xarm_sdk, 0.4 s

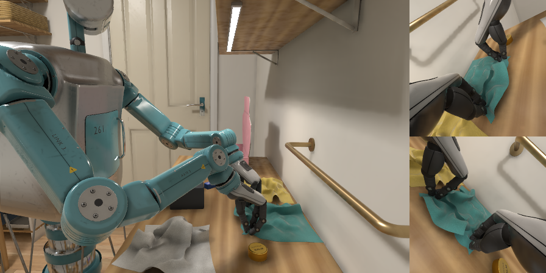R 561 -81 16, 2 1 -100, 99 15 2, 0, tips 15 40 125, 22 53 126, 4 49 126. L 572 68 16, 2 -1 -100, -82 58 -2, 0, tips 14 -36 125, 22 -49 125, 4 -48 125. Base. Camera 480 -686 378, -6 98 -19, 100 6 0
right.set_servo_cartesian([561.2, -81.0, 16.4, 178.8, -0.3, 98.4])
right.set_gripper_position(0)
right.move_thumb(15.0, 40.2, 125.5)
right.move_index(22.0, 52.9, 126.3)
right.move_middle(4.1, 49.1, 126.3)
left.set_servo_cartesian([572.0, 67.9, 15.9, -178.9, 0.3, -125.2])
left.set_gripper_position(0)
left.move_thumb(14.3, -36.1, 125.4)
left.move_index(21.6, -48.5, 125.1)
left.move_middle(3.5, -47.9, 125.4)
base.move(0.0, 0.0, 0.0)

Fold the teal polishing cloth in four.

right.set_servo_cartesian([560.2, -82.7, 36.8, 179.0, -0.2, 99.4])
right.move_thumb(15.8, 53.4, 121.4)
right.move_index(20.7, 44.6, 123.2)
right.move_middle(4.4, 44.5, 123.8)
left.set_servo_cartesian([569.4, 70.7, 36.4, -179.0, 0.3, -124.3])
left.move_thumb(15.5, -50.5, 121.2)
left.move_index(20.3, -40.5, 122.0)
left.move_middle(4.1, -43.8, 123.3)
base.move(-0.1, 0.0, 0.0)
